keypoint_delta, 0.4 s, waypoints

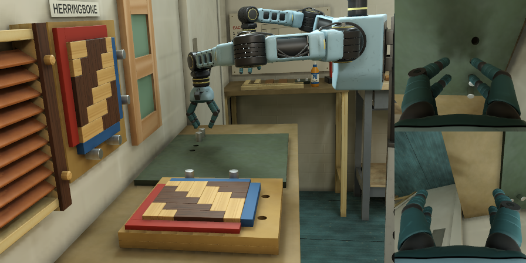R 209 213 1886, 0 100 0, -41 0 -91, 112, tips 19 -66 131, 19 66 131, -19 66 131, -19 -66 131. L 0 357 1546, 1 100 -1, -98 1 20, 36, tips 18 26 131, 19 -26 131, -19 -25 131, -19 26 131. Base. Camera 462, -2 24 97, 100 7 0

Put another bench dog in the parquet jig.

R501500501 L483507603499499502499500501i500500500m500500500r500500500
